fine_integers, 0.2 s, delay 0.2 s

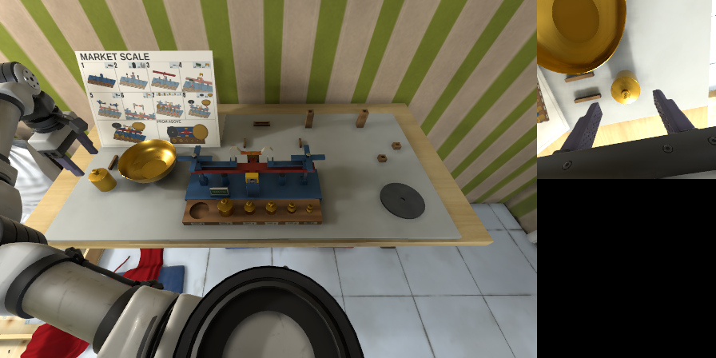R 665 497 129, -1 -1 -100, -100 -1 1, 70. Base. Head 0 52. Camera 245 0 586, 61 0 -79, 0 -100 0
66509,49724,12876,22256,-21972,85,7012,0,0,0,-17,9089

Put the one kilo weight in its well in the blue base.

66691,50100,11600,22321,-22048,-7,7012,1,-2,0,-29,9087
